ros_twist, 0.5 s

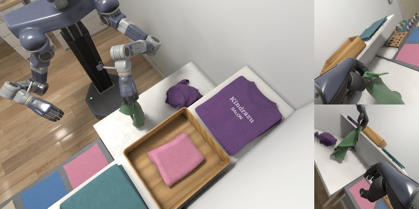R 373 -325 312, 30 17 -94, 81 47 35, 36, tips 15 21 124, 21 72 125, 4 72 125, -13 73 122, -28 74 109. L 574 9 412, 17 -7 -98, -89 41 -18, 0, tips 17 -42 123, 22 -59 126, 4 -57 125, -13 -52 122, -28 -54 110. Base. Camera 963 -87 1286, -30 21 -93, 58 81 0

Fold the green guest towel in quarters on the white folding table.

right_twist: {linear: {x: 0.000, y: 0.000, z: 0.000}, angular: {x: 0.00, y: 0.00, z: 0.00}}
right_gripper: {position: 0.036}
right_thumb: {thumb_x: 0.000, thumb_y: 0.000, thumb_z: 0.000}
right_index: {index_x: 0.000, index_y: 0.000, index_z: 0.000}
right_middle: {middle_x: 0.000, middle_y: 0.000, middle_z: 0.000}
right_ring: {ring_x: 0.000, ring_y: 0.000, ring_z: 0.000}
right_little: {little_x: 0.000, little_y: 0.000, little_z: 0.000}
left_twist: {linear: {x: -0.001, y: 0.015, z: 0.038}, angular: {x: 0.00, y: 0.01, z: 0.00}}
left_gripper: {position: 0.000}
left_thumb: {thumb_x: 0.000, thumb_y: 0.000, thumb_z: 0.000}
left_index: {index_x: 0.000, index_y: 0.000, index_z: 0.000}
left_middle: {middle_x: 0.000, middle_y: 0.000, middle_z: 0.000}
left_ring: {ring_x: 0.000, ring_y: 0.000, ring_z: 0.000}
left_little: {little_x: 0.000, little_y: 0.000, little_z: 0.000}
cmd_vel: {linear: {x: 0.000, y: 0.000}, angular: {z: 0.000}}
